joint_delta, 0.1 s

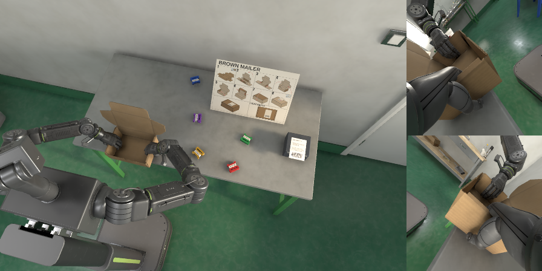R joints 41 48 -77 92 97 -42 -66, 412 -125 803, -1 10 -100, 3 99 10, 18, tips 12 28 102, 16 58 106, 2 58 105, -11 59 102, -24 59 92. L joints 44 41 -80 92 83 -46 -51, 413 99 797, -1 5 -100, 1 100 5, 26, tips 13 -24 103, 17 -62 105, 4 -62 105, -11 -66 102, -23 -62 91. Torso joints 801. Base. Camera -38 -548 2237, 39 12 -91, 24 -97 -3

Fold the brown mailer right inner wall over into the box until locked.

R505499492503479502523500t500499500i500499500m500500499r500500500l500500500 L499501502497506500494487t501492498i500507499m500507499r500501500l500504500 B500500500
